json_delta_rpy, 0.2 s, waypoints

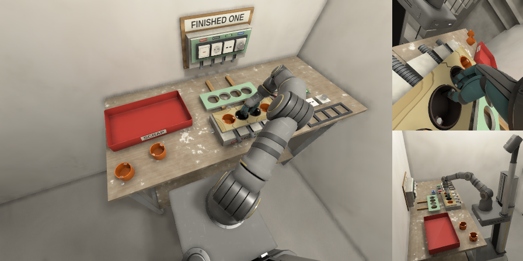R 397 -284 60, 1 0 -100, 0 100 0, 17, tips 13 26 104, 21 55 106, 5 55 105. Base. Camera 7 133 642, 54 -19 -82, -34 -94 0

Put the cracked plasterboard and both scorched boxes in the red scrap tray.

{"arm": {"position": {"x": 0.0, "y": -0.3, "z": 7.5}, "rotation": {"roll": 0.0, "pitch": 0.0, "yaw": 0.1}, "grip": 0.02, "thumb": {"thumb_x": 1.9, "thumb_y": 17.9, "thumb_z": -6.5}, "index": {"index_x": -2.5, "index_y": -10.7, "index_z": -3.0}, "middle": {"middle_x": -0.4, "middle_y": -9.4, "middle_z": -4.0}}, "base": {"forward": 0.1, "left": 0.1, "turn_left": 0.0}}
